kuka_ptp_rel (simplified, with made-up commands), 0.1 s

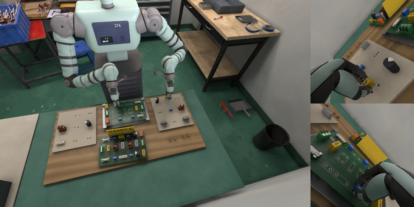R joints 24 16 -53 124 39 -133 111, 354 -40 52, 4 -1 -100, 100 -8 4, 8, tips 13 29 105, 20 48 105, 5 50 105. L joints 0 47 -14 135 52 -96 68, 363 274 63, 0 0 -100, -100 1 0, 8, tips 13 -29 104, 20 -50 105, 6 -49 105. Torso joints 312. Base. Camera 897 32 757, -57 17 -80, 23 97 5

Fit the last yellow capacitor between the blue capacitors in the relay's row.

R: GRIP(0.0)
L: PTP_REL {A1 0.01, A2 -0.10, A3 -0.10, A4 0.02, A5 -0.11, A6 -0.07, A7 0.05}
L: GRIP(0.0)
